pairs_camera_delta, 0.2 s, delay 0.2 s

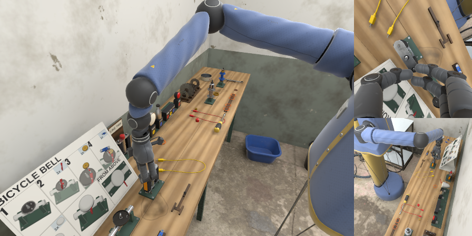R -127 223 805, -2 85 53, 48 48 -74, 0, tips 0 -12 158, 15 14 160, -15 6 158. Base. Camera 736, 2 -84 -54

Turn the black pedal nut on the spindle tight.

position x=-1 y=-1 z=+2 rotation rx=-0.3 ry=+17.5 rz=+11.1 thumb thumb_x=+0 thumb_y=-1 thumb_z=+0 index index_x=+0 index_y=+0 index_z=+0 middle middle_x=+0 middle_y=+1 middle_z=+0 | base forward=+0 left=+0 turn_left=+0.0
